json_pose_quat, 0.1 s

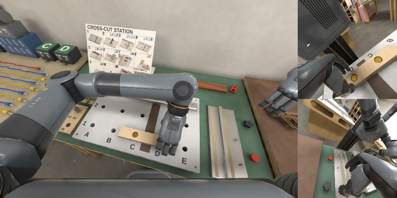R 367 -472 174, 0 1 -100, -65 76 1, 53, tips 17 12 124, 27 81 125, 6 81 125, -16 81 121. L 263 -54 97, 0 3 -100, 96 -26 0, 39, tips 17 -19 123, 26 -74 125, 6 -75 125, -15 -73 121. Base. Head 0 53. Camera 124 -1 535, 60 0 -80, 0 -100 0
{"right": {"position": [0.367, -0.472, 0.174], "rotation": [0.003, -0.349, 0.937, 0.006], "gripper": 0.053, "thumb": [0.017, 0.012, 0.124], "index": [0.027, 0.081, 0.125], "middle": [0.006, 0.081, 0.125], "ring": [-0.016, 0.081, 0.121]}, "left": {"position": [0.263, -0.054, 0.097], "rotation": [0.009, -0.795, -0.607, -0.010], "gripper": 0.039, "thumb": [0.017, -0.019, 0.123], "index": [0.026, -0.074, 0.125], "middle": [0.006, -0.075, 0.125], "ring": [-0.015, -0.073, 0.121]}, "base": [0.000, 0.000, 0.000], "head": [0.001, 0.925]}

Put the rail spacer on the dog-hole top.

{"left": {"position": [0.274, -0.024, 0.135], "rotation": [0.010, -0.776, -0.631, -0.010], "gripper": 0.009, "thumb": [0.019, -0.043, 0.117], "index": [0.025, -0.061, 0.122], "middle": [0.006, -0.068, 0.123], "ring": [-0.015, -0.074, 0.121]}, "head": [0.004, 0.925]}
